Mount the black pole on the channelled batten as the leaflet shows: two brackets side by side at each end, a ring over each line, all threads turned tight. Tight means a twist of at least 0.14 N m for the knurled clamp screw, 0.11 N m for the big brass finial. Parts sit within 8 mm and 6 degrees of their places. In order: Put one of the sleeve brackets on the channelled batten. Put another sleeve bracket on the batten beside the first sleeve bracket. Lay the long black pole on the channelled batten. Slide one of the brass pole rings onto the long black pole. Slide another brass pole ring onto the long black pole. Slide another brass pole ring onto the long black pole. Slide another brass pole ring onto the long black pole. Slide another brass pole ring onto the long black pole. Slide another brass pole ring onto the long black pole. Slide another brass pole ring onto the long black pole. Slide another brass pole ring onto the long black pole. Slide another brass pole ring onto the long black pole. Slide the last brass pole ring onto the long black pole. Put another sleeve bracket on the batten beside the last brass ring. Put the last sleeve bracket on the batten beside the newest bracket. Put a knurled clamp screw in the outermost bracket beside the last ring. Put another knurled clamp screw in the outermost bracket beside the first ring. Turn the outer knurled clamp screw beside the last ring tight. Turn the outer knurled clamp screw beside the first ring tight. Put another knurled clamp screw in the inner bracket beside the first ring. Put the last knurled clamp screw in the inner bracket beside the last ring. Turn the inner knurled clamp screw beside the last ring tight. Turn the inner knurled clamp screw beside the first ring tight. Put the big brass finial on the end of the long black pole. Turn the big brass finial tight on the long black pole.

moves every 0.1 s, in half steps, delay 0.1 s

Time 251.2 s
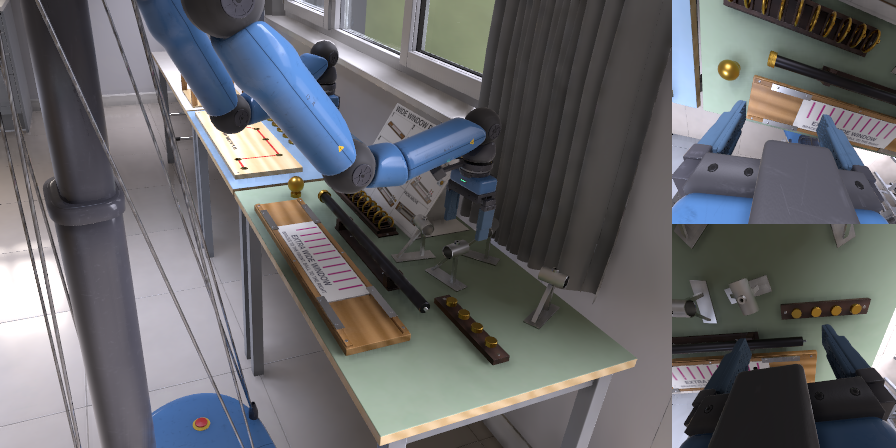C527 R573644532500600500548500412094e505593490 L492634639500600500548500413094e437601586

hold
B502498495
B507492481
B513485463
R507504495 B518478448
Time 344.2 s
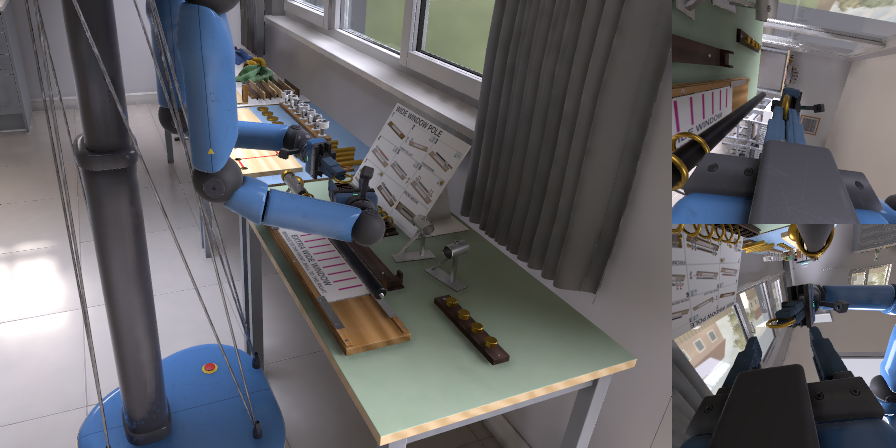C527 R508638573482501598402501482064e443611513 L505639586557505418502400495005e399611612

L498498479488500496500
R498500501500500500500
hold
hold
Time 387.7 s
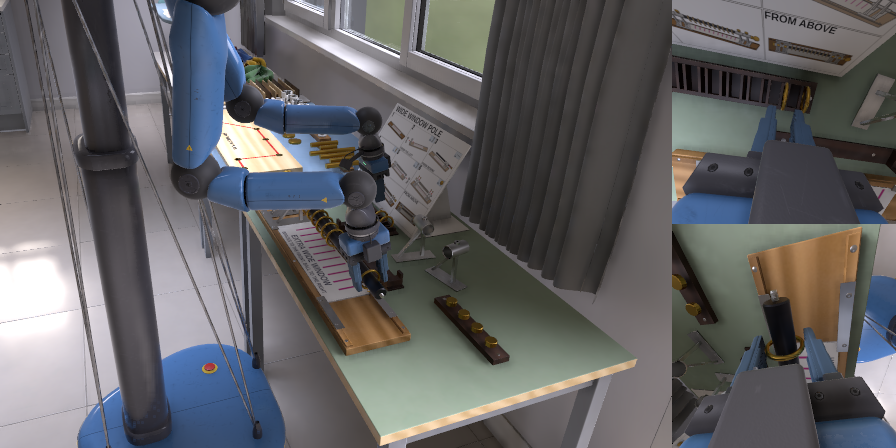C527 R519669518518598509410520462050e428610513 L533669620519598508538500408021e442603614

R456498607 L508538503
R458498602 L510546503
R461498594 L510544503
R471498574 L508540503
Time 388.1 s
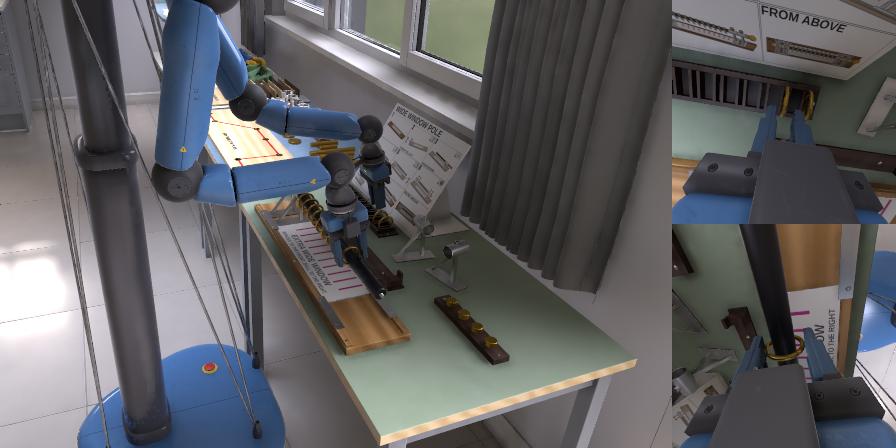C527 R510668540518598509410521462050e425609505 L534677621519598508538500408021e446601614

R480498548 L506532504
R490498525 L504516500
L500504500
hold
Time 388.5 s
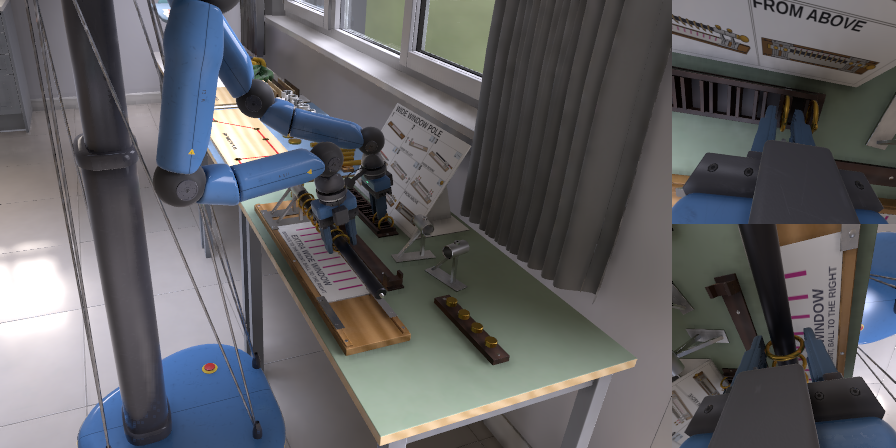C527 R506668550518598510410521462050e427609503 L536683621519598508538500408021e449599614

hold
R502504499
R502506499499500498500
R500506500
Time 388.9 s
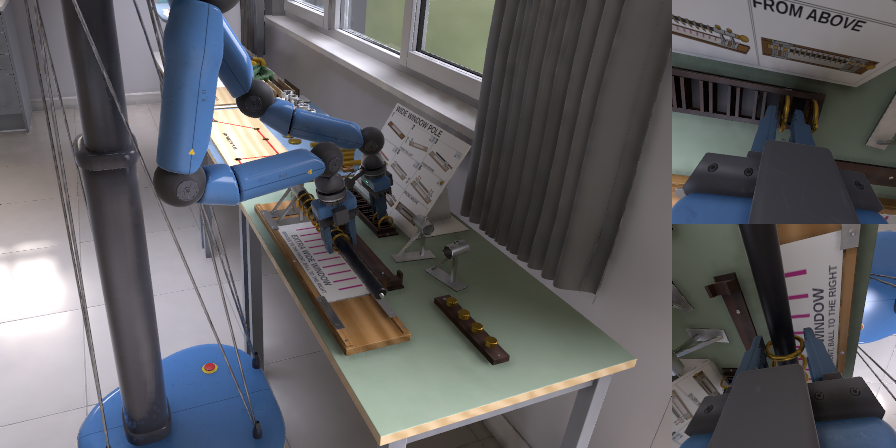C527 R506669549518598510410521462050e427609503 L535682621519598508538500408021e449599614

R500504500500498500514 L500500500500500500478
hold
R500500500500500500500
hold
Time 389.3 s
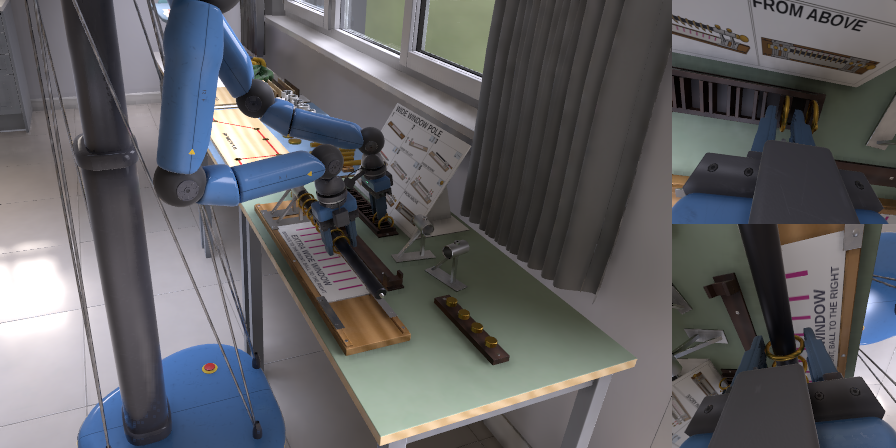C527 R506670549518598510410521462063e427609503 L535683621519598508538500408021e449599614

hold
hold
R500494500 L499496498
R498472501503500501500 L495476498497500499500
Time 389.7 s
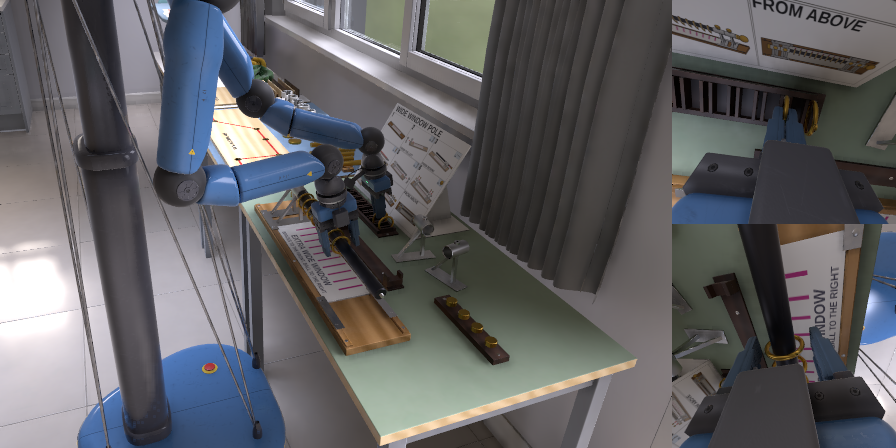C527 R506670549519598510410521462064e427609503 L535683621519598508538500408006e449599614

R499452503507500502500 L488452496495500498500
R496448512517500506500 L477440492487500494500
R493452522530502512500 L469434486476498488500
R493454533546502519500 L462430480463498482500
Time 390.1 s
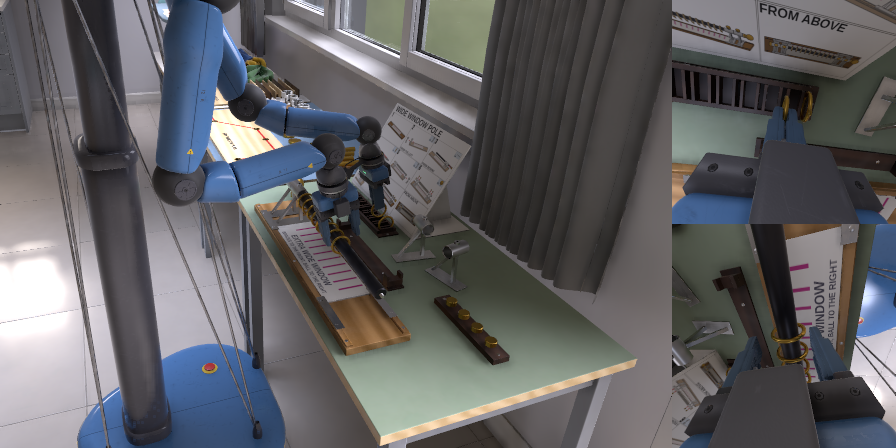C527 R506660551515597519409521464064e426609505 L532672620523597501538492408005e438605615

R494452541561500524500 L456428470453500478500
R498454546568500527500 L453432456442500473500
R501458547571502528500 L455438444436500473500
R505460545574502529500 L457444437433500472500
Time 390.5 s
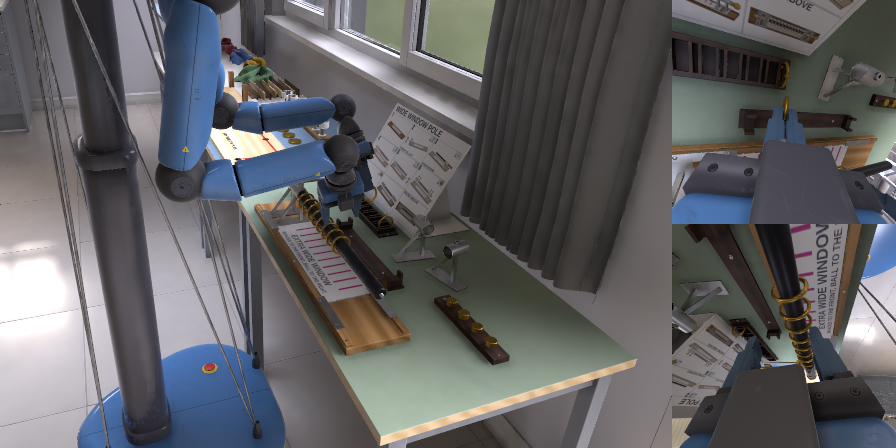C527 R505650560499580560405518474064e428610511 L522657612539586467534453419005e419610616

R506462543574500529500 L459450432433500472500
R506466538571498528500 L461456432433500472500
R507468534568498525500 L461460433434502474500
R508474527558500523500 L465466436437502475500
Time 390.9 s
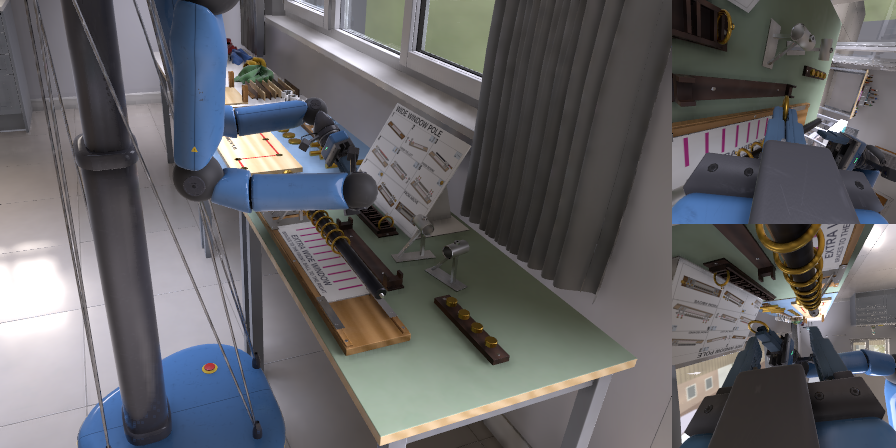C527 R506643569486535592402508482064e437611513 L514646597553551432520415451005e405611613

R508480521546498519500 L468470444442502477500
R505484513533498513500 L472476455450502483500
R501490508521498509500 L478480466460502485500
R500496504510500505500 L484486476472502489500
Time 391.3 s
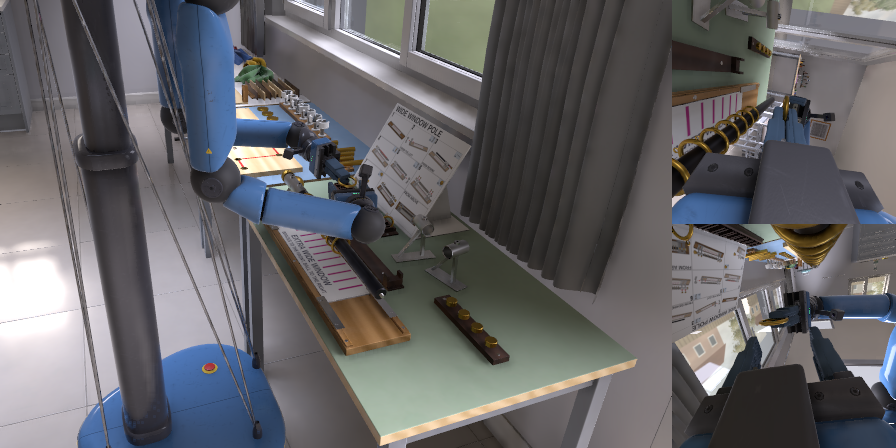C527 R508639573482503598402501482064e443611513 L507640586557512419505401489005e399611612

L489492483483502494500
L493496492
L497498497497500499500
hold
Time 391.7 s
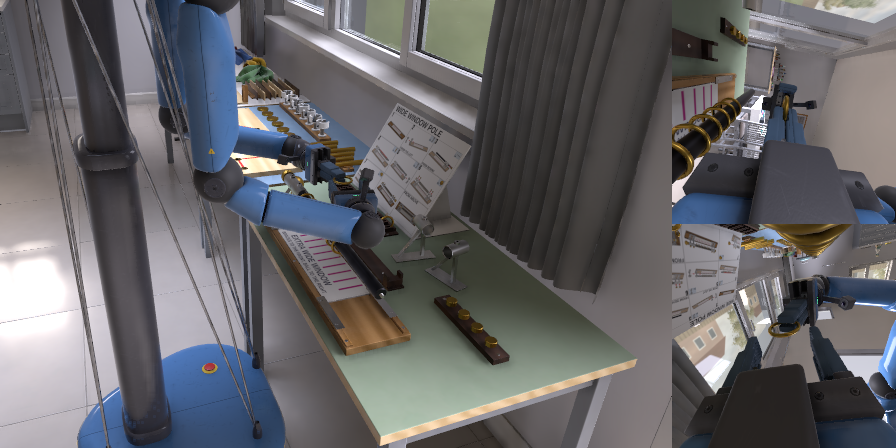C527 R508638573482500598402501482064e443611513 L505639583557500418500400500005e399611612

hold
R495500521501498502500
R489500543
R489500549
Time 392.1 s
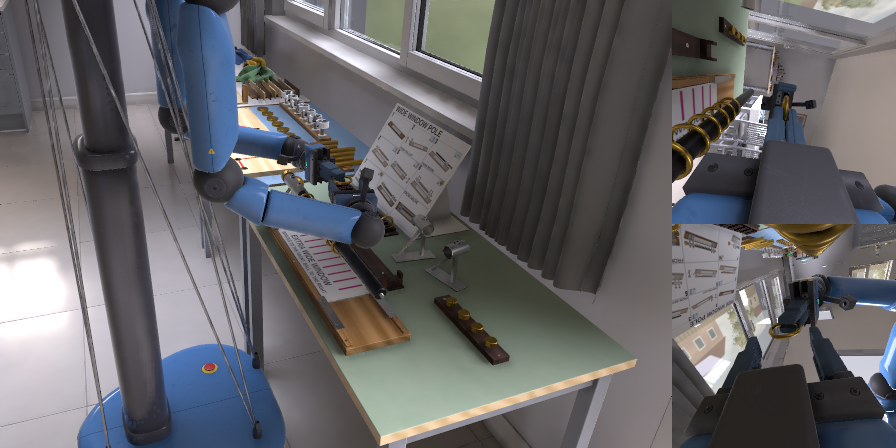C527 R507638576481499598402500481064e443611513 L505639583557500418500400500005e399611612

R492500542498500501481
R496500523
hold
hold
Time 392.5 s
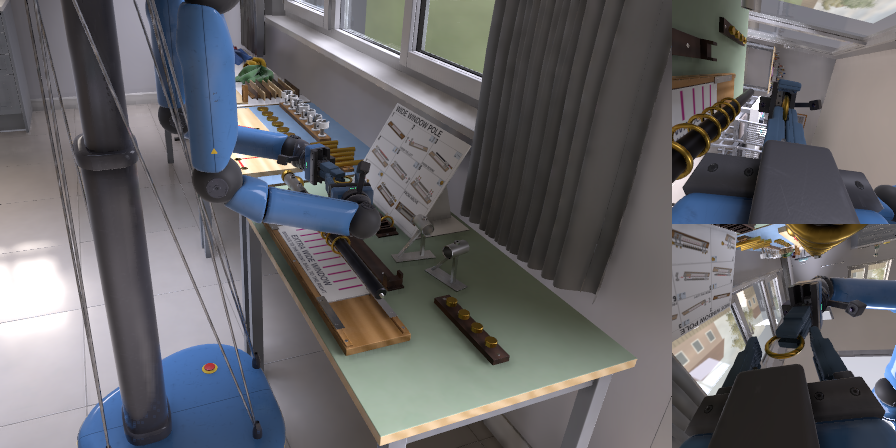C527 R505639584481500598402499481061e442611513 L505639583557500418500400500005e399611612

hold
hold
L501500502500500500516
R500500500500500500493
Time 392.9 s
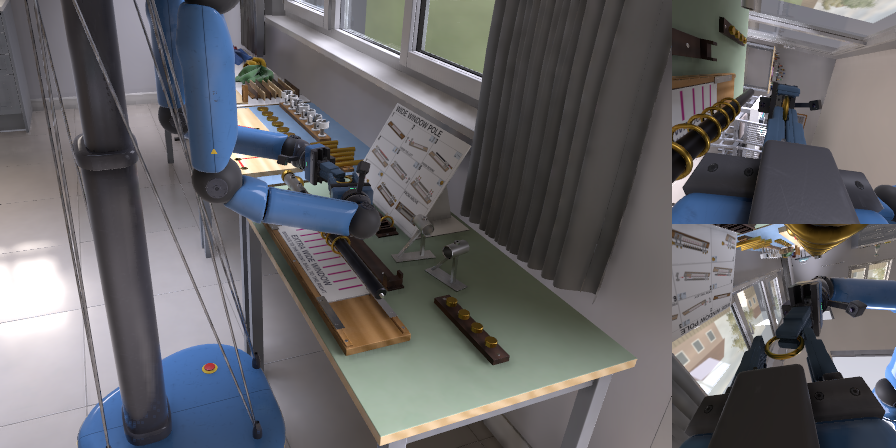C527 R506639583481500598402499481050e442611513 L505639583557500418500400500005e399611612

R500500500500500500504
hold
R500498496 L497500503
R509498473497500499500 L489502517503500501500
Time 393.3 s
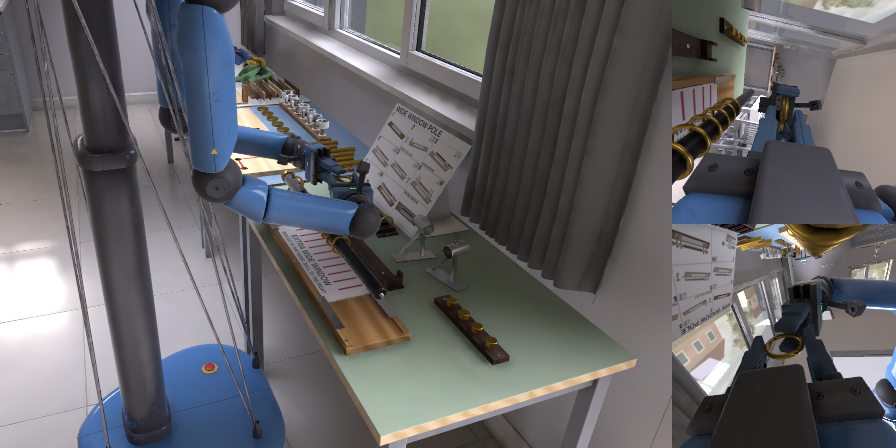C527 R506638583481500598402499481050e442611513 L505639583557500418500400500021e399611612

R521500445493502494500 L484504532508500503500
R545502423482504488500 L500514532518500508500
R566504410469506482500 L520526524531500514500
R578508401460508479500 L541540523548500520500
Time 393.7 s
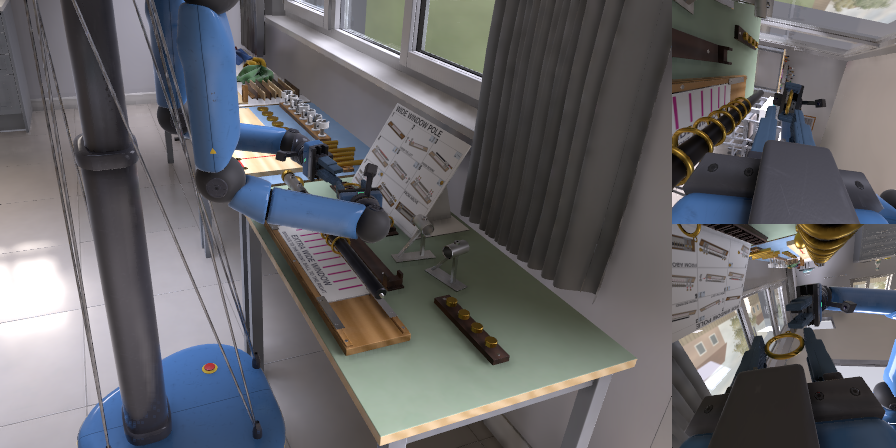C527 R515639568485514598401506484050e446611513 L505642590556515419506401486021e400611612

R578512397457508478500 L554550529561500526500
R574514392455506477500 L559554535568500527500
R571518389450506476500 L561556541573500528500
R565522385446506476500 L560554543574500529500
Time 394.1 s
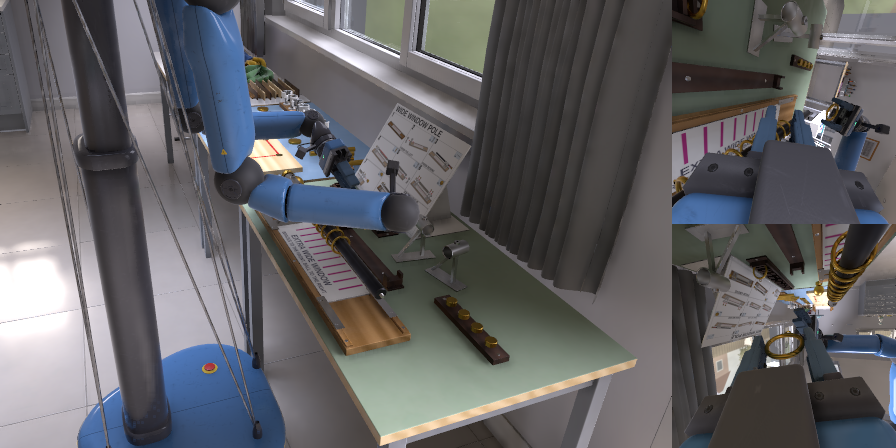C527 R531642545495547588403517485050e456611511 L518654597548562438524423441021e412611615

R560526383444504477500 L558552544574500529500
R556530380442502477500 L556548545572500530500
R551534375440502478500 L553544544568500527500
R538538376438502479500 L545534538558500523500
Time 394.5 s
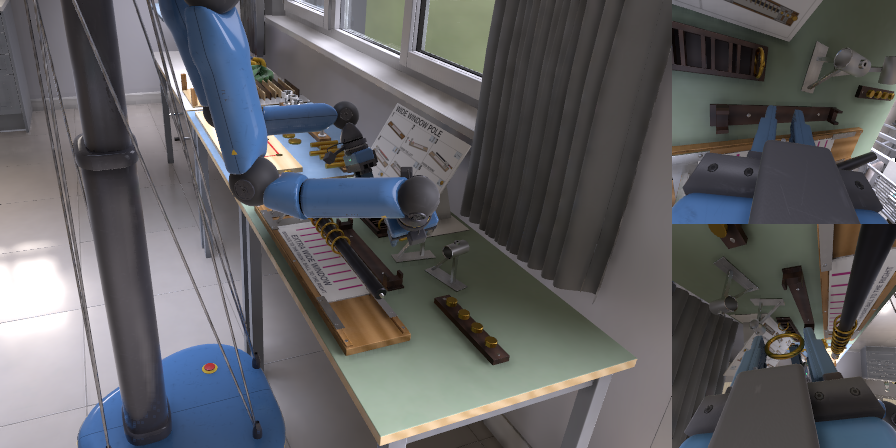C527 R543649519508579561406526478050e462609508 L530664606530593480536469412021e432606614

R525542381438500479500 L534526532548500518500
R503548396444498483500 L524516523535500514500
R478552416451498489500 L514510514523500508500
R451556444461500494500 L505504507512500504500
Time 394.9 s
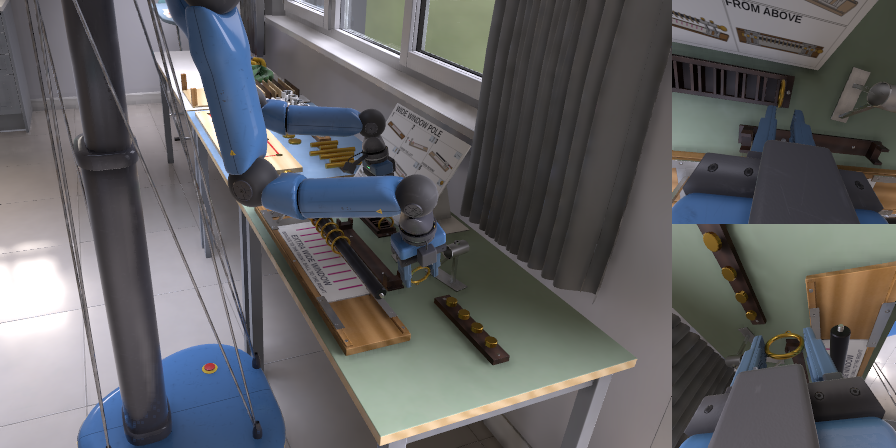C527 R544659496518595525409526467050e458610508 L536669611520598506538498407021e445601611

R435556469471500498500 L499502503
R437546488481498501500
R454530496490498502500
R477514500
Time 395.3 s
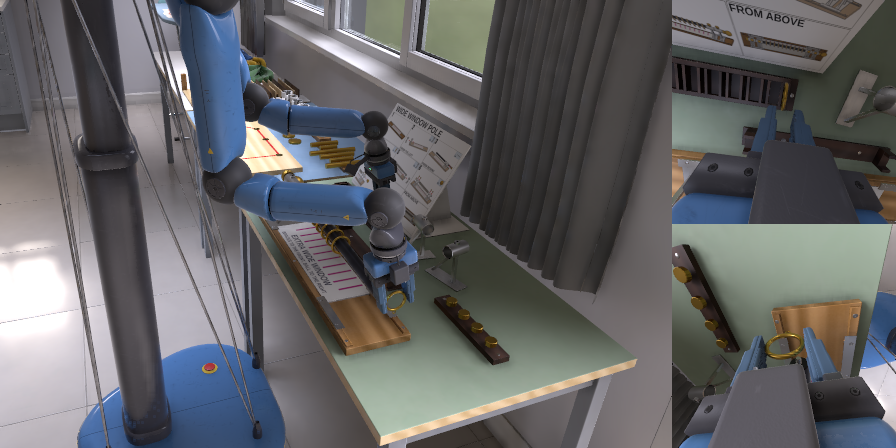C527 R531669492518598511410521462050e446611513 L536669612519598508538500407021e446601611

R494504500498500501500
hold
hold
R492500514
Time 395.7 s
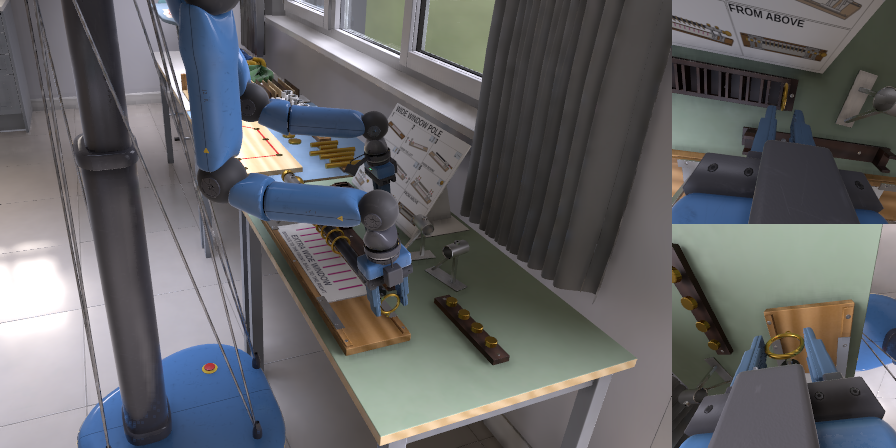C527 R531670492518598510410520462050e445611513 L536669612519598508538500407021e446601611

R486500529502502499500
R483500539
R482498543
R478498554
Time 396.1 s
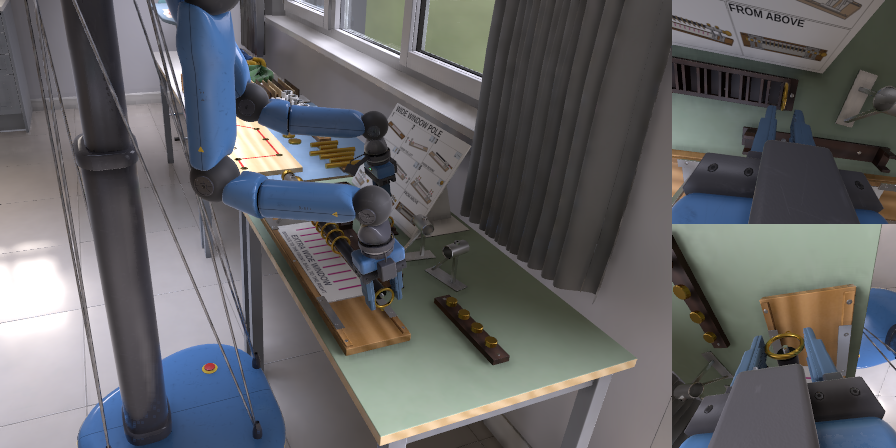C527 R527670500518598510409521463050e439611515 L536669612519598508538500407021e446601611

R475498563
R468498579
R462498592 L500502500
R458496598502500499500 L503518501
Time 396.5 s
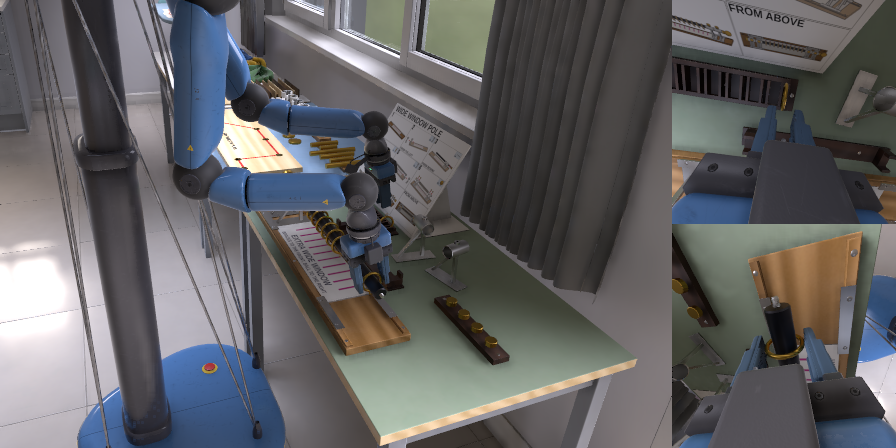C527 R520670517518598510409521463050e430610514 L536669612519598508538500407021e446601611

R458496598 L508536503
R462498592 L510544503
R467498581 L508544503
R475498563 L508538503
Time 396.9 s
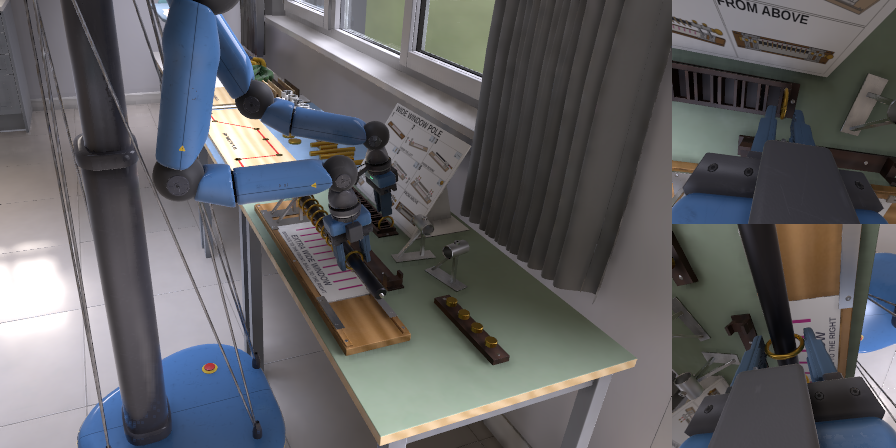C527 R512669536519598510409521463050e424609508 L538678612519598508538500407021e450598611

R484498543 L507530502
R491500521 L503516501
L500504500
hold
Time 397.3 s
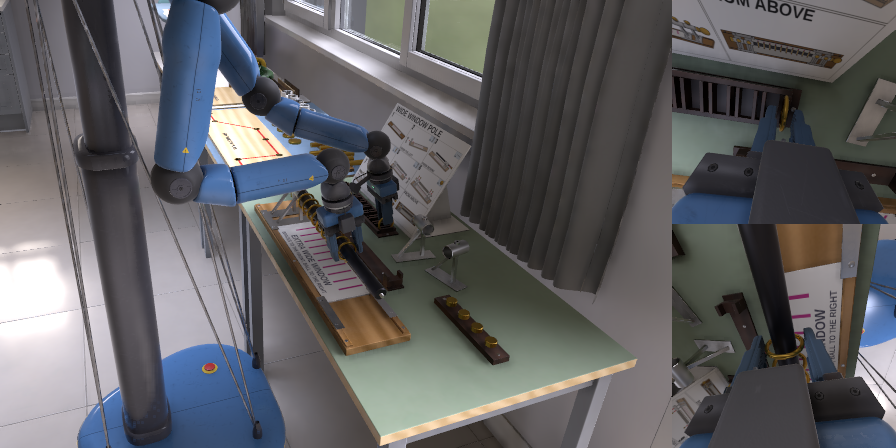C527 R509669542518598511409521463050e425609505 L539682613519598508538500407021e453596611

R500498500
L500500500
R500502500 L500500500498498501500
R500504500498500501500 L500500500
R500504500 L500500500500500500500
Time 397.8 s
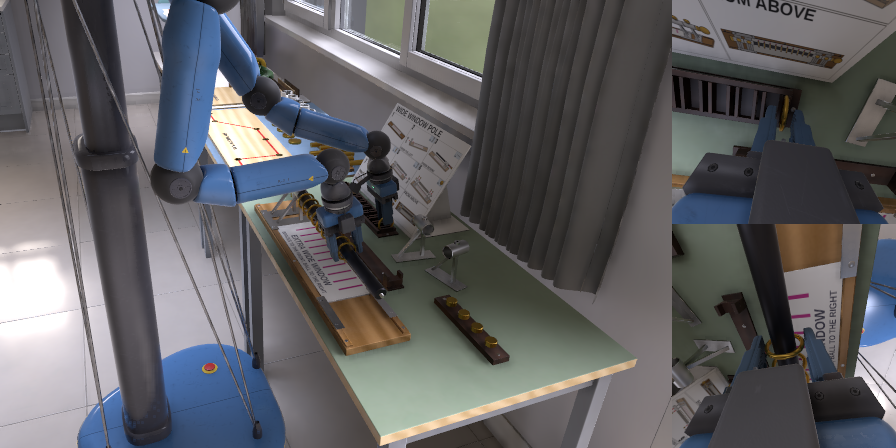C527 R509669542518598510409521463050e425609505 L539682613519598507539500408021e453596611

R500504500500500500514 L500500500500500500478
hold
hold
hold
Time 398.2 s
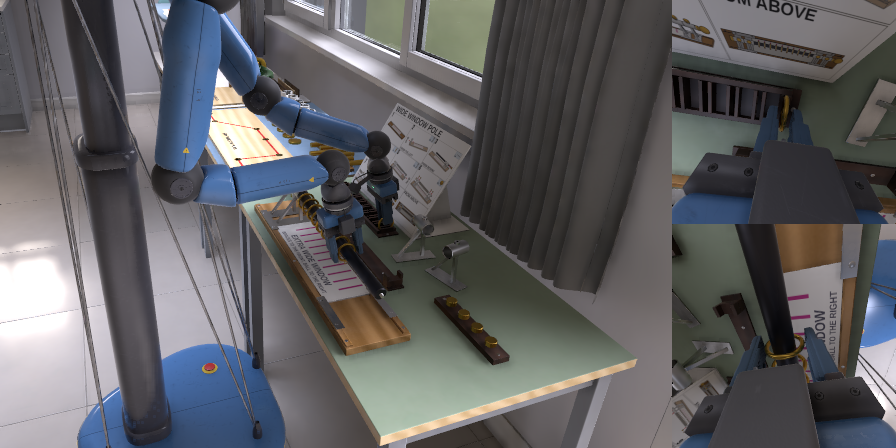C527 R509670542518598510409521463064e425609505 L539682613519598507539500408006e453596611

hold
hold
R498496501 L497494499
R498476501 L494476496499500498500
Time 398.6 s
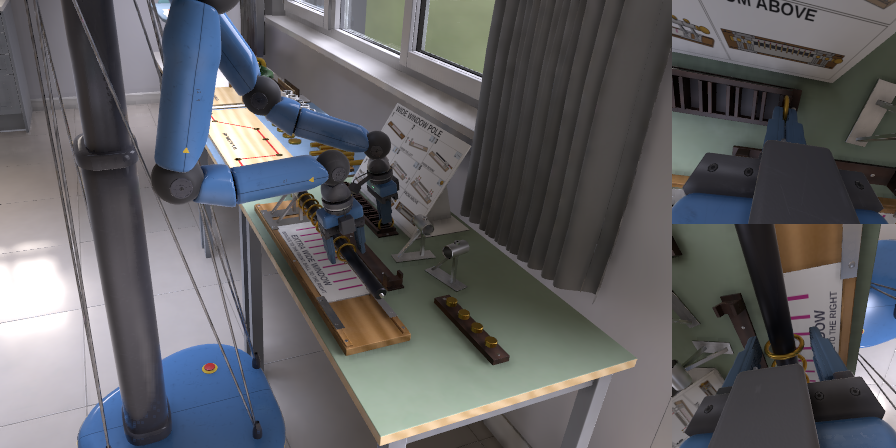C527 R509670542518598510409521463064e425609505 L539682613519598507539499408005e453597611

R500456500 L489458494497500497500
R498454505507500502500 L482454488487500494500
R495460515517500506500 L476458482477500492500
R493462526531500514500 L470462471463500487500
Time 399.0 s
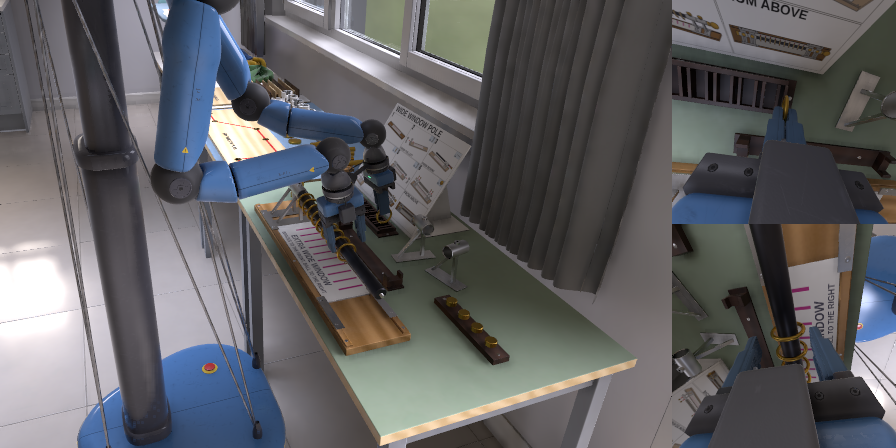C527 R509661543516597516409521465064e425609506 L535673610523597499538489408005e443602612

R491458538544502519500 L464462462450500481500
R493454548555502521500 L457458456441500476500
R493454554564502522500 L452450452436500473500
R496460555568502525500 L451446450434502474500
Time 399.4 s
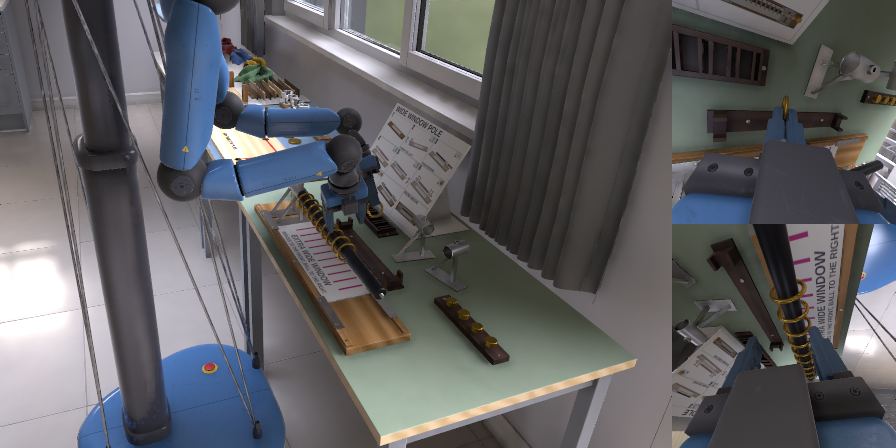C527 R507651553502585553405519474064e427610511 L526663601539583460533447422005e424609615

R497464555568500525500 L452444452433502472500
R499468552568500525500 L450442455433500472500
R502470551566500526500 L451440457434498474500
R503472546563498525500 L453442460437500475500
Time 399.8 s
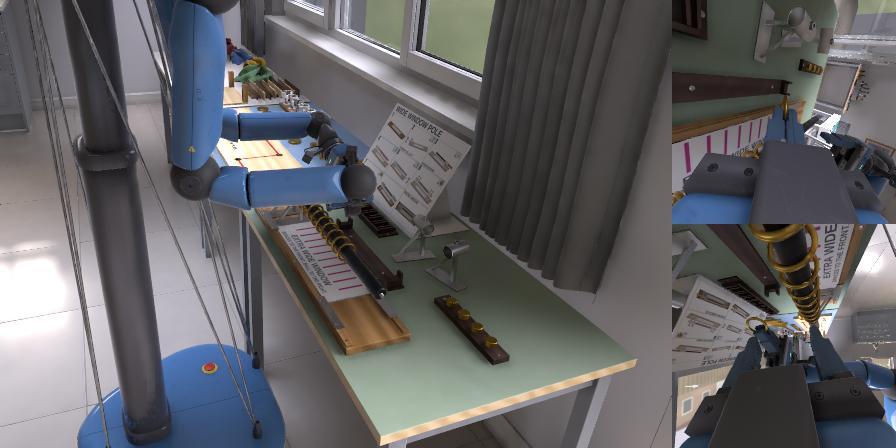C527 R507644565489547587402510482064e434611513 L515651590552546428518412456005e408611614

R502474540558498523500 L455446466441500476500
R504478533550498519500 L462456474452500480500
R503484525541498516500 L469466482461500483500
R500488517528498511500 L478474487472500487500
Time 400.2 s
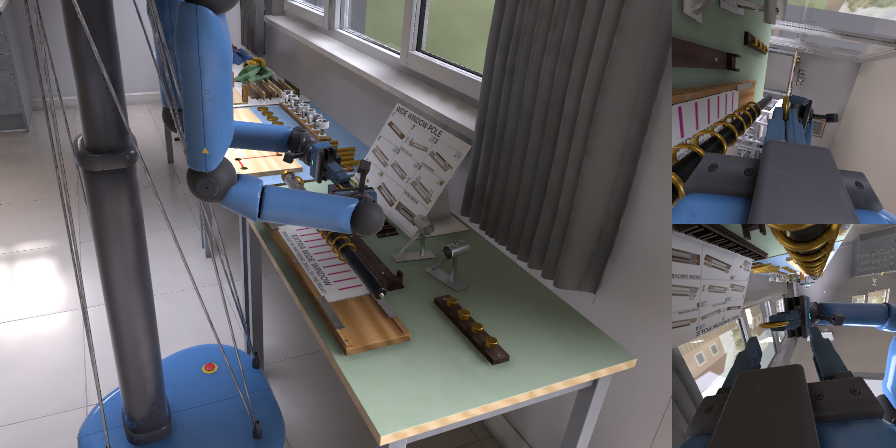C527 R508639572483509598402502482064e441611513 L507641584556509418503400491005e400611612

R501492513518500508500 L486484491480500493500
R500496506 L493492494490500497500
R500498500503500501500
hold
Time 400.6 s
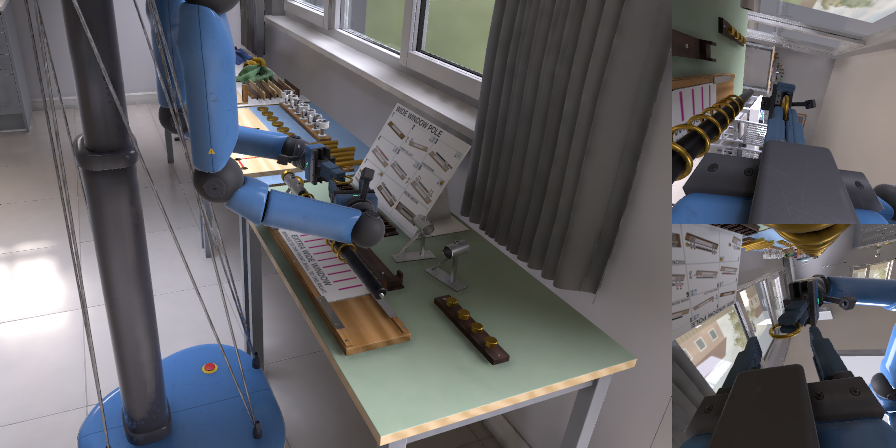C527 R508638574482500598402500482064e443611513 L505638583557500418500400500005e399611612

R500500500
L500500500
hold
R498500501
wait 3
R496500523
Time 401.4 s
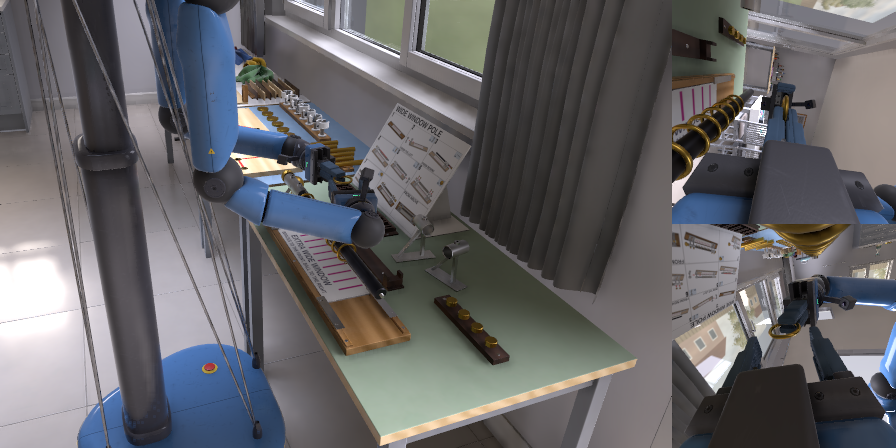C527 R508638574482500598402500482064e443611513 L505638583557500418500400500005e399611612

R491500542500498500500
R490500547
R492500540500500500481
R496500523
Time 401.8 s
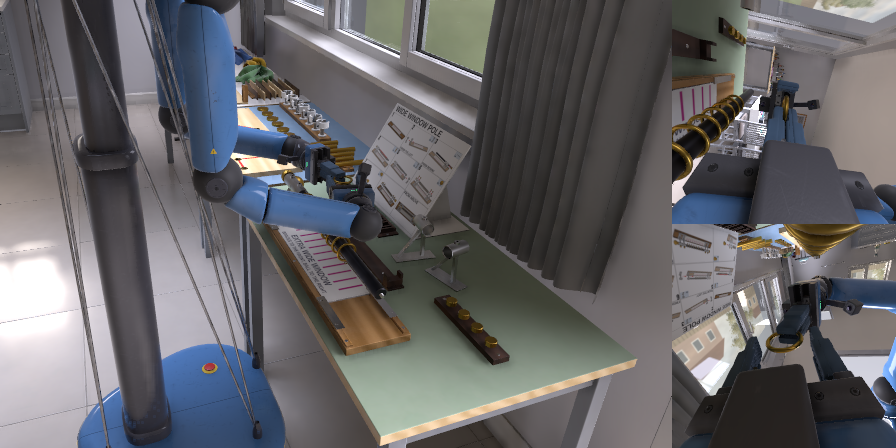C527 R506639583481500598402500481064e443611513 L505638583557500418500400500005e399611612

hold
hold
hold
hold
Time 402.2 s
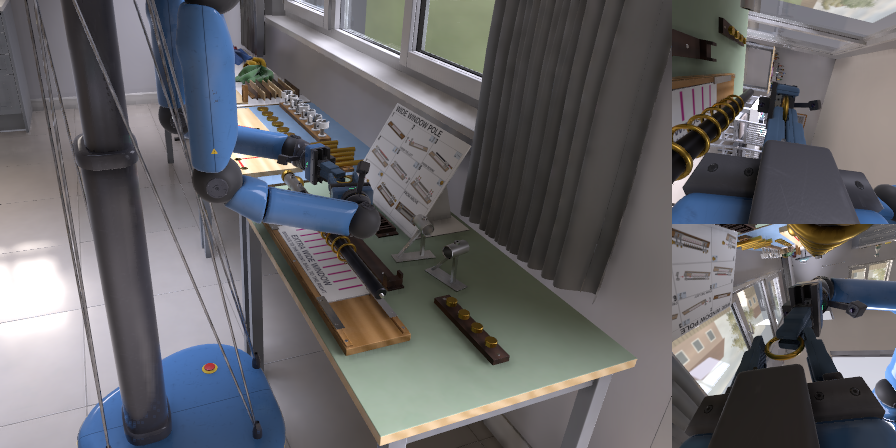C527 R506639584482500598402500482051e442611513 L505638583557500418500400500005e399611612

R498500501499500498493 L498500501500500500516
R498498501499500498504
R500498500500500500500
hold
hold
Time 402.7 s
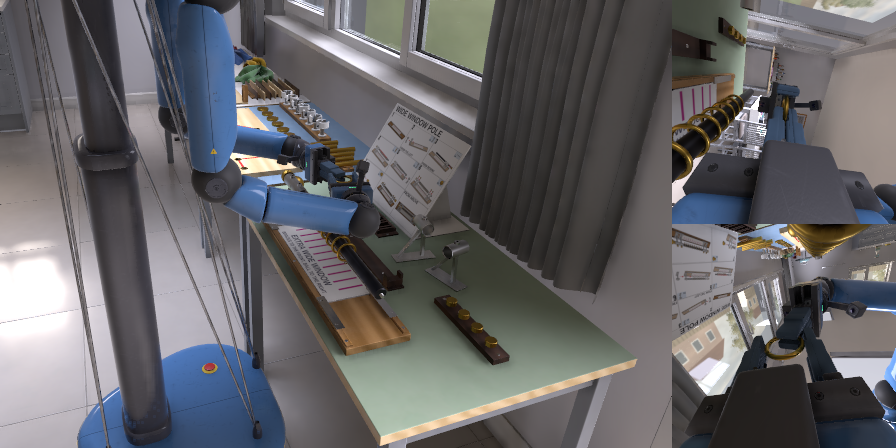C527 R505638584482500598402500482050e442611513 L505638583557500418500400500008e399611612

hold
R500500496 L497498503
R506500476497500499500 L482494520
R515500451492502497500 L462484536
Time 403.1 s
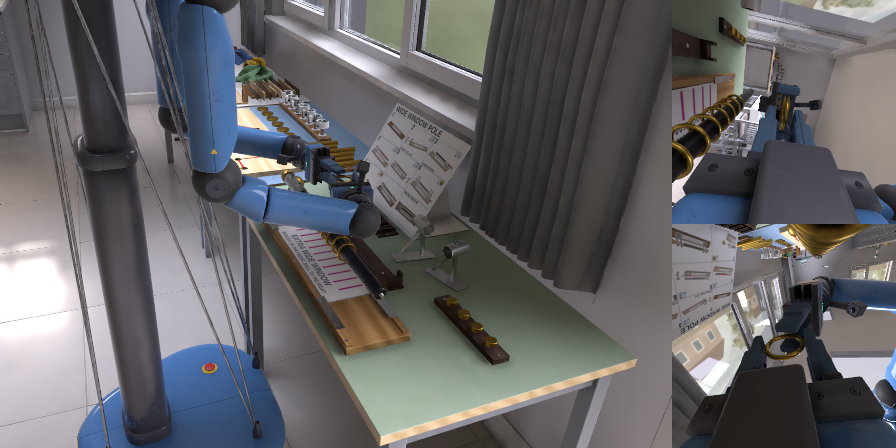C527 R506639583482501598402500482050e442611513 L504638584557500418500400500021e398611611

R534502427481504490500 L442462538
R552504411470504484500 L429440532
R559504404462504480500 L423432528
R563506403458506480500 L425432522
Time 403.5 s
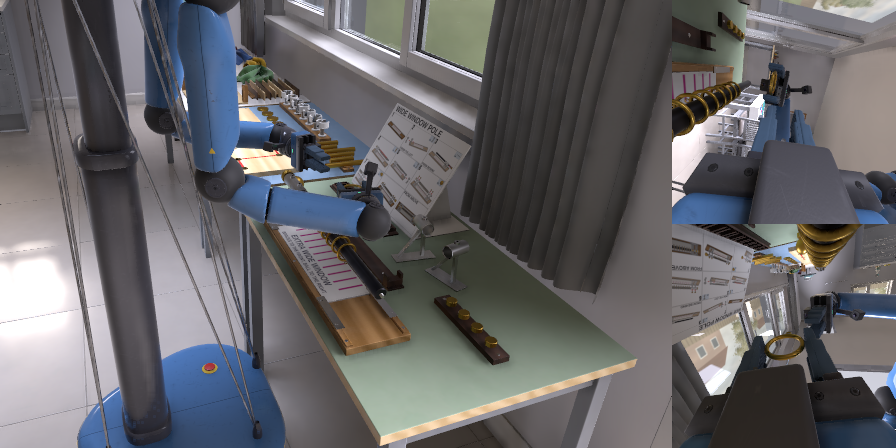C527 R515639566485518597402506484050e446611513 L491629592557500418500400500021e387610604

R562508401455506479500 L442446516
R561508397453504479500 L461462511
R558510396452504480500 L481480507
R557512392452502480500
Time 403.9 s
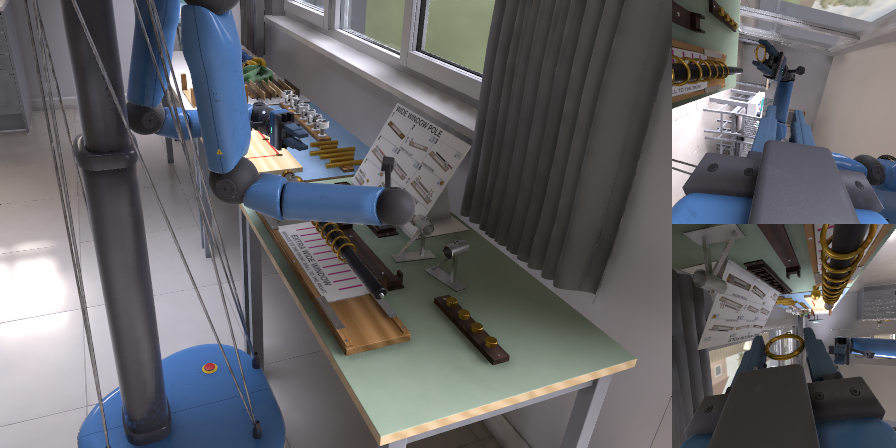C527 R528641544494550586403516484050e454611511 L480619595557500418500400500021e382608598

R554516389449502479500
R549518387447502480500
R544522387445502480500
R540524386445500480500
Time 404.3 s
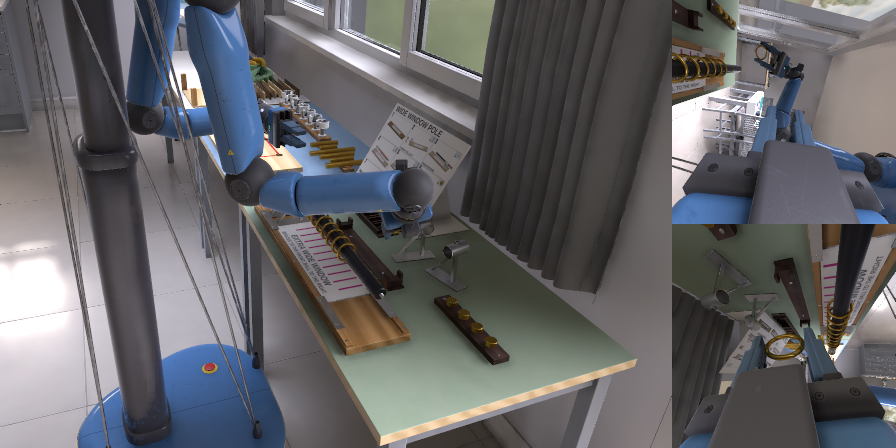C527 R539645520505578562405524478050e461610508 L480619595557500418500400500021e382608598

R529532392448500482500
R515540404451500485500
R493552421454498488500
R473562440460498492500
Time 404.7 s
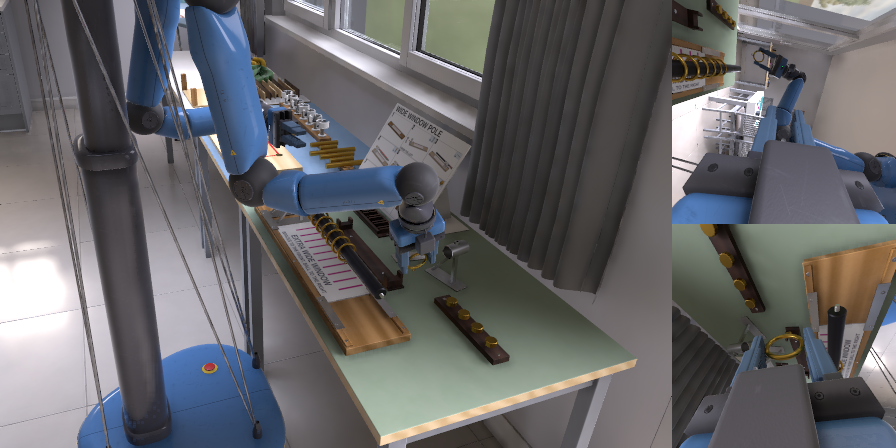C527 R544653498516594530408525469050e459610508 L480619595557500418500400500021e382608598

R455566466472498494500
R446564487481498496500
R452552499489498500500
R467536502494500500500
